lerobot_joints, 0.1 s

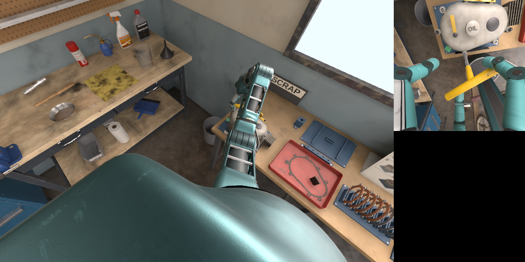R joints -25 46 68 17 -78 156, 598 279 281, 0 0 -100, -63 -78 0, 81, tips 0 -49 153, 47 27 153, -37 22 152. Torso joints 829. Base. Camera 77 50 889, 36 37 -86, 72 -69 0
{"j1.pos": -25.2, "j2.pos": 46.5, "j3.pos": 68.4, "j4.pos": 16.8, "j5.pos": -78.3, "j6.pos": 156.0, "grip.pos": 55, "thumb_x.pos": 0.0, "thumb_y.pos": -49.4, "thumb_z.pos": 152.5, "index_x.pos": 47.0, "index_y.pos": 27.1, "index_z.pos": 152.6, "middle_x.pos": -37.3, "middle_y.pos": 21.5, "middle_z.pos": 151.7, "t1.pos": 829.2, "forward.pos": 0.0, "left.pos": 0.0, "turn_left.pos": 0.0}

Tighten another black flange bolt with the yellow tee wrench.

{"j1.pos": -24.7, "j2.pos": 48.1, "j3.pos": 68.4, "j4.pos": 21.0, "j5.pos": -82.0, "j6.pos": 150.0, "grip.pos": 54, "thumb_x.pos": 0.0, "thumb_y.pos": -50.0, "thumb_z.pos": 152.6, "index_x.pos": 51.0, "index_y.pos": 29.5, "index_z.pos": 152.3, "middle_x.pos": -31.6, "middle_y.pos": 18.3, "middle_z.pos": 150.9, "t1.pos": 829.2, "forward.pos": 0.2, "left.pos": 0.0, "turn_left.pos": 0.0}
